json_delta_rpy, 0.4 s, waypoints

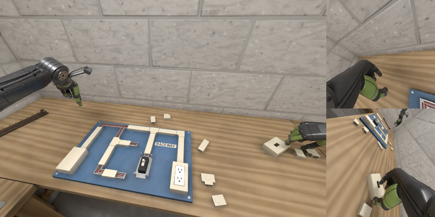R 509 -474 72, 24 1 -97, 17 98 6, 25, tips 15 19 124, 15 74 125, 6 43 74, -10 40 66, -22 39 60. L 563 513 152, 0 0 -100, -76 -65 -1, 22, tips 15 -21 124, 15 -73 125, 6 -43 74, -10 -40 66, -21 -39 59. Base. Camera 108 13 496, 79 13 -60, 16 -99 0

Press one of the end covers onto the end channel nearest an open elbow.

{"right": {"position": {"x": 9.3, "y": -53.5, "z": -27.1}, "rotation": {"roll": -0.5, "pitch": -3.5, "yaw": -1.4}, "thumb": {"thumb_x": 0.1, "thumb_y": -0.2, "thumb_z": 0.0}, "index": {"index_x": -0.1, "index_y": -0.5, "index_z": 0.1}, "middle": {"middle_x": -0.1, "middle_y": 0.3, "middle_z": -0.9}, "ring": {"ring_x": 0.0, "ring_y": 0.8, "ring_z": -0.5}, "little": {"little_x": 0.3, "little_y": -0.7, "little_z": -0.6}}, "left": {"position": {"x": 0.1, "y": -0.2, "z": 0.2}, "thumb": {"thumb_x": 0.2, "thumb_y": 0.4, "thumb_z": -0.6}, "index": {"index_x": -0.1, "index_y": -0.5, "index_z": 0.0}, "middle": {"middle_x": 0.0, "middle_y": -0.3, "middle_z": -0.4}, "ring": {"ring_x": 0.0, "ring_y": 0.0, "ring_z": -0.2}, "little": {"little_x": 0.2, "little_y": 0.0, "little_z": 0.0}}}
